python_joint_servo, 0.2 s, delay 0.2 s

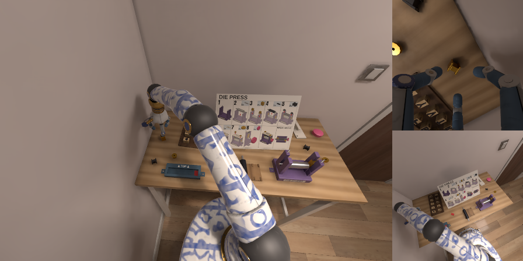R joints -31 59 12 53 -8 63 14, 569 390 89, 3 10 -99, 90 43 7, 61, tips 0 -38 147, 33 20 147, -33 19 147. Torso joints 583. Base. Camera 17 156 744, 65 4 -76, 7 -100 0
arm.servo_j([-0.539, 1.033, 0.207, 0.932, -0.132, 1.106, 0.247])
arm.gripper.move(0.061)
arm.move_thumb(0.000, -0.038, 0.147)
arm.move_index(0.033, 0.020, 0.147)
arm.move_middle(-0.033, 0.019, 0.147)
torso.move(0.583)
base.move(0.000, 0.000, 0.000)

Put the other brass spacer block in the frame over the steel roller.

arm.servo_j([-0.544, 1.100, 0.195, 0.885, -0.128, 1.080, 0.272])
arm.gripper.move(0.060)
